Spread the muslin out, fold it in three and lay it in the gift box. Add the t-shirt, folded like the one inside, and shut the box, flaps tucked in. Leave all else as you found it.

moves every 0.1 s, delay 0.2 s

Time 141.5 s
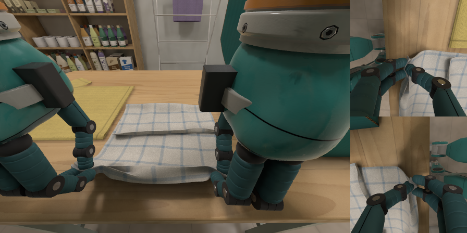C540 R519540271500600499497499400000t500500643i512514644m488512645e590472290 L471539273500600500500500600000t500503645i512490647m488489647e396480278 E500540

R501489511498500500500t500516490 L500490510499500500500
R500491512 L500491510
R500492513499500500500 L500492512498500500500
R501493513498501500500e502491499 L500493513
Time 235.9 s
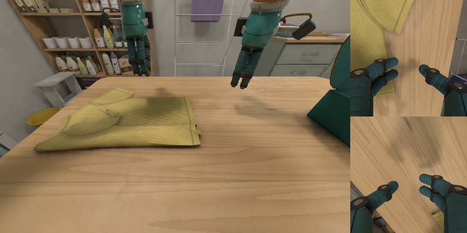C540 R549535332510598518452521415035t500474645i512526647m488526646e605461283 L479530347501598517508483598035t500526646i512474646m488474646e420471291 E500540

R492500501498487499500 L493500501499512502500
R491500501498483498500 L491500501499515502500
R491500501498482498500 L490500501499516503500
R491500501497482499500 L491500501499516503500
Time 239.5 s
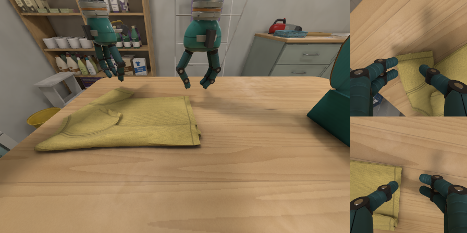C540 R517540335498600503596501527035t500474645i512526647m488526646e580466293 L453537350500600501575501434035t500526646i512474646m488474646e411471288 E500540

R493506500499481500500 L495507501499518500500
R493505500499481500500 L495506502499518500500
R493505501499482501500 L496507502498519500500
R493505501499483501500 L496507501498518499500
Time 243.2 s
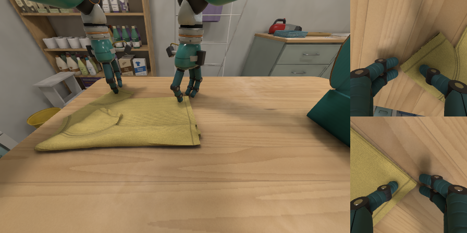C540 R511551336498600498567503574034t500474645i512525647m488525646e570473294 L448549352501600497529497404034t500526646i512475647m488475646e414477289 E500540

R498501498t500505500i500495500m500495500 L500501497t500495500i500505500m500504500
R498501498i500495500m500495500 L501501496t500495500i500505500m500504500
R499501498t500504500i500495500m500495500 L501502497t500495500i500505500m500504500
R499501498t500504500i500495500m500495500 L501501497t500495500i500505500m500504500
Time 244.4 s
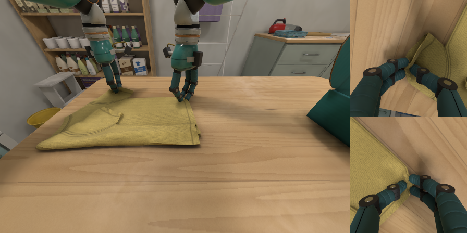C540 R508551334497600498567503574002t500489646i512508647m488508647e570473294 L449549349501600497529497404002t500510645i512493647m488489646e412476288 E500540

Rm500495500 Lt500500499i500505499m500505500
Rt500503499i500497499m500497499 Lt500500499m500505500
Rt500508496i500493497m500492497 Lm500505500
Rt500513494i500490495m500489495 Lm500506500
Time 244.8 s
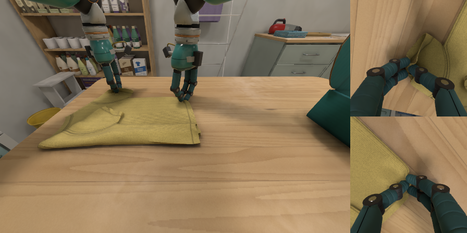C540 R508551334497600498567504574000t500492646i512503648m488504648e570473295 L449549349501600497529497404000t500508646i512495648m488492647e412476288 E500540

Rt500514494i500490495m500489495 Lt500497499i500504498m500502499
Lt500492497i500508497m500505497
Lt500488495i500511495m500508495
Lt500488495
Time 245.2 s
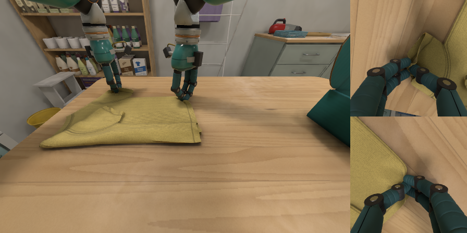C540 R509551334497600498567503574000t500497645i512499646m488500646e570473294 L449549349501600497529497404000t500510646i512496648m488496648e412476288 E500540

hold
L499501500
R500499500500496500500 L499495499500501500500
R500496500500493500500 L500489499500503500500
R500494500500491500500 L501485499501503500500
R500495499501491500500 L501486497500503500500
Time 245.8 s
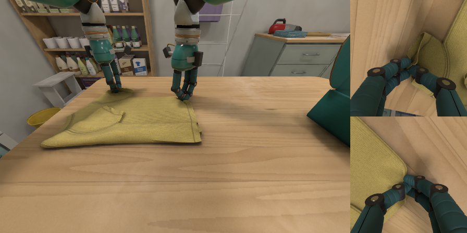C540 R509551334497600498565503576000t500497645i512500646m488500646e570473294 L449548349501600497529496404000t500509646i512496647m488496647e411476288 E500540

R500496498501491500500 L500487495500503500500
R500496498500491500500 L500487494500503500500
R499496499500491500500 L500488493500503500500
R499497499500492500500 L500490493500503500500
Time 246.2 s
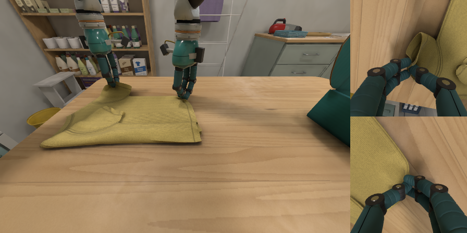C540 R509549333498600499555503584000t500498644i512500646m488500646e571472294 L449542348501600497524497403000t500509646i512496647m488496647e409473287 E500540

R500498499500495500500 L501494495
hold
hold
hold
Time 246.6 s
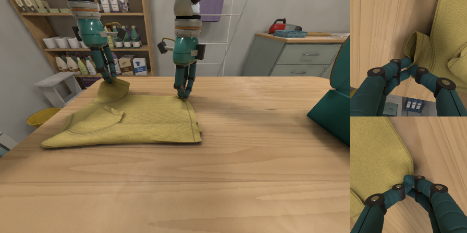C540 R509547333498600498545502589000t500498644i512500646m488500646e571471295 L449538345501600498520498402000t500509646i512496647m488496647e406470286 E500540

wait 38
R500499500t500507496i500494497m500494497
R500497500500501500500t500496499i500504499m500505499
R500496500500504500500t500482501i500518500m500517500
R501495501500506500500t500478501i500519500m500523500
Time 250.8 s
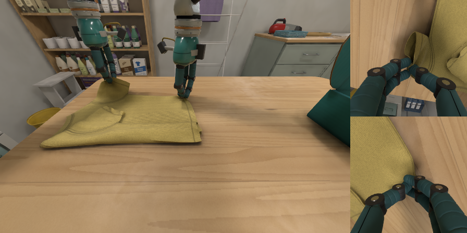C540 R509547333498600498545503589000t500497644i512500646m488500646e571471294 L449538345501600498520497402000t500509646i512496647m488496647e406470286 E500540

R502496503500508500500t500479502i500523501m500522501
R502497504499509500500
R503499504499510500500t500495500
R502499505499509500500
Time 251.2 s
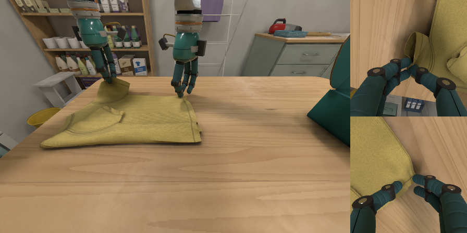C540 R509545333498600499552502585023t500478645i512517646m488519646e571470295 L449538345501600498520497402000t500509646i512496647m488496647e406470286 E500540

R502500504500507500500
R501500502500504500500m500501500
R501500501500502499500
hold
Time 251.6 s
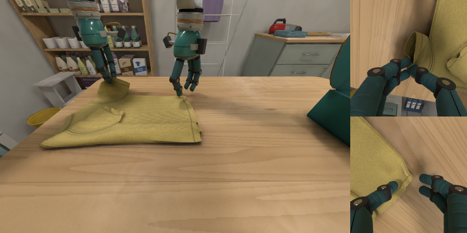C540 R510545335497600498563504578035t500473645i512526646m488525646e571470295 L449538345501600498520497402000t500509646i512496647m488496647e406470286 E500540

R500500500500500500500
hold
hold
R500500500500497500500
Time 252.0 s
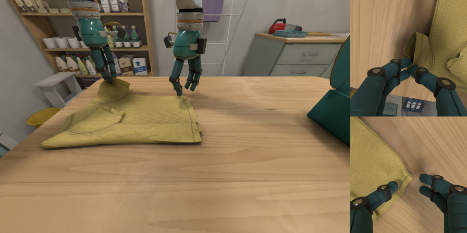C540 R510545336498600498564503577036t500473645i512526646m488526646e571470295 L449538345501600498520497402000t500509646i512496647m488496647e406470286 E500540

R499500500500493500500
R498500501500489500500
R498500501500487500500
R498501501500486500500
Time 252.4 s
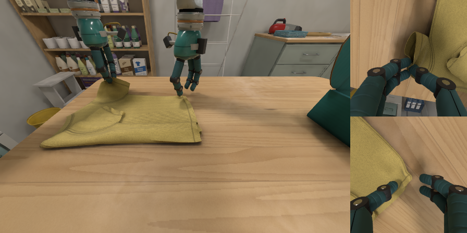C540 R510545336498600498562503579036t500473645i512526646m488526646e571470295 L449538345501600498520497402000t500509646i512496647m488496647e406470286 E500540

R497501501500486500500
R497501501500485500500
R498502501500485500500
R498506501500486500500
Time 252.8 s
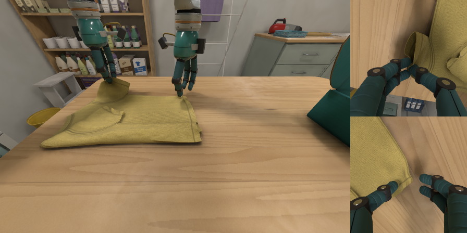C540 R509545336498600497543503590036t500473645i512526646m488526646e569470295 L449538345501600498520497402000t500509646i512496647m488496647e406470286 E500540

R498510501500488500500
R499511501500493500500
R500510500
R500506500
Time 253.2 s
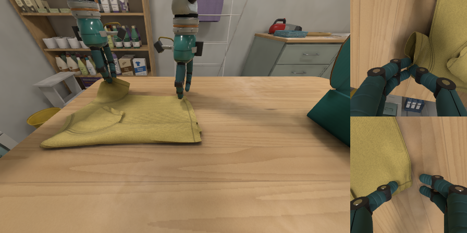C540 R508547336499600497523503597036t500473645i512526646m488526646e567472295 L449538345501600498520497402000t500509646i512496647m488496647e406470286 E500540

R500502500500500500500
hold
hold
R499501500
hold
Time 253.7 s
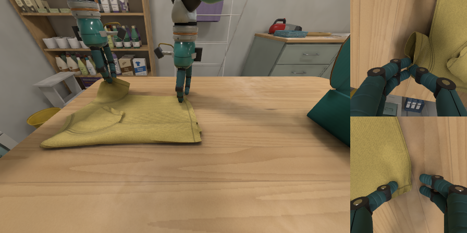C540 R508550336499600497521503598036t500473645i512526646m488526646e566473295 L449538345501600498520497402000t500509646i512496647m488496647e406470286 E500540

R500501500
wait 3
R500501500
R500503500
hold
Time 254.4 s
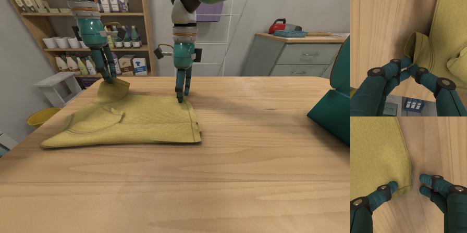C540 R508551336499600497521503598036t500473645i512526646m488526646e566474295 L449538345501600498520497402000t500509646i512496647m488496647e406470286 E500540

hold
R500501499t500504500i500497500m500496500
R500501498t500505500i500496500
R500501497
R499501497t500505500i500496500m500496500
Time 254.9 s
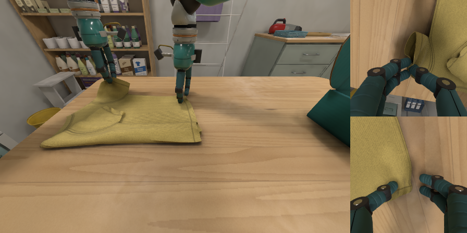C540 R508551336499600497521503598035t500474645i512526646m488526646e566474295 L449538345501600498520497402000t500509646i512496647m488496647e406470286 E500540

R499501497t500504500i500496500m500496500
R500501497t500504500i500496500m500496500
R500501498t500504500i500496500m500496500
R500501498t500504500i500496500m500496500
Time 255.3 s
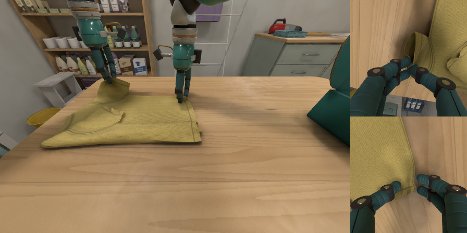C540 R507551335499600497521504598024t500480645i512521646m488521646e567474295 L449538345501600498520497402000t500509646i512496647m488496647e406470286 E500540

R500501498t500504500i500496500m500496500
R500501498t500504500i500496500m500496500
Rt500504500i500496500m500496500
Rt500504500i500496500m500496500
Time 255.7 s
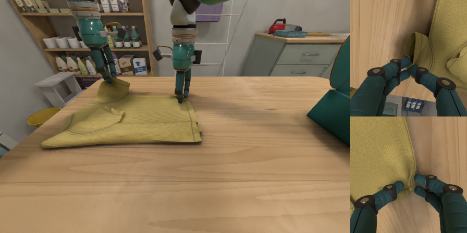C540 R507551334499600497521504598015t500484645i512516646m488516646e567474295 L449538345501600498520497402000t500509646i512496647m488496647e406470286 E500540

Rt500504500i500496500m500496500
Ri500496500m500496500
Rt500504500i500496500m500496500
Ri500496500m500495500
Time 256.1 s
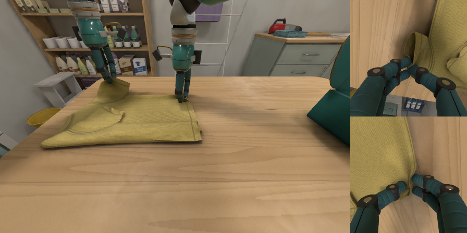C540 R507551333499600496521504598007t500488645i512512646m488512646e567474295 L449538345501600498520497402000t500509646i512496647m488496647e406470286 E500540

Rt500504500i500496500m500495500
Rt500504500i500496500m500495500
Ri500495500m500495500
Rt500499500i500495500m500494500
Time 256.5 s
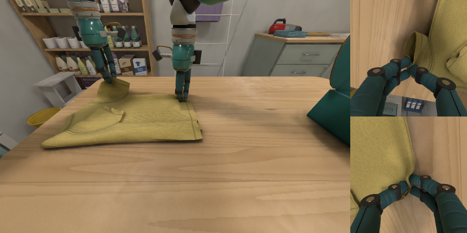C540 R507551333499600496521504598000t500491645i512508646m488508647e567474295 L449538345501600498520497402000t500509646i512496647m488496647e406470286 E500540

Ri500494500m500493499
Rt500502499i500498499m500496498
Rt500510496i500494497m500493496
R500502499t500516493i500490494m500489494
Rt500520491i500486493m500485493
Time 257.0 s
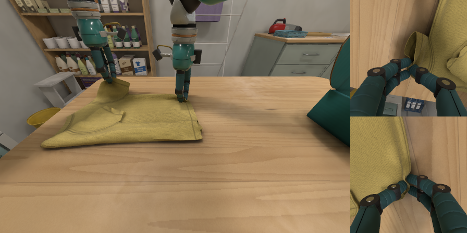C540 R507551334499600497521503598000t500489646i512505648m488505648e567474295 L449538345501600498520497402000t500508646i512496647m488496647e406470286 E500540

hold
hold
R501498500501498500500 L500495496500502500500
R501494500501496500500i500487493m500485492 L500491492500503500500
R500491499501495500500 L501490489500503500500
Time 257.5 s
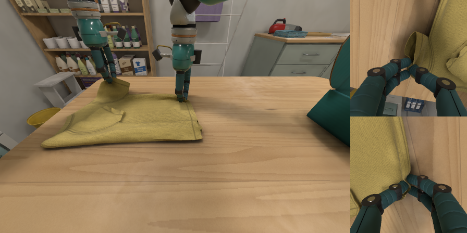C540 R507551333499600497521504598000t500492646i512505647m488505647e567474295 L450538345501600498520497402000t500508646i512496647m488496647e406470286 E500540

R500491498500495500500 L501491488500503500500
R500493497500496500500 L501491488500503500500
R500494496500496500500 L501492487500503500500
R500494495500495500500 L501494486500503500500
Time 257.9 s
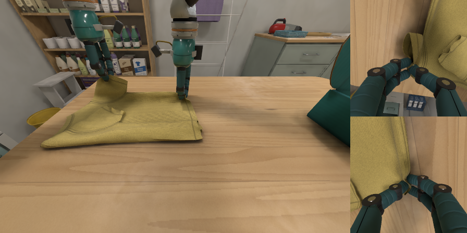C540 R507548333499600497514503599000t500492646i512505647m488505647e569472295 L450534341500600498516498401000t500508646i512497647m488496647e402468284 E500540

R500495495501495500500 L500495486500503500500
R500496494501496500500 L500495486500503500500
R501497494500496499500 L501496485500503500500
R501498494500496499500 L501497484499503500500
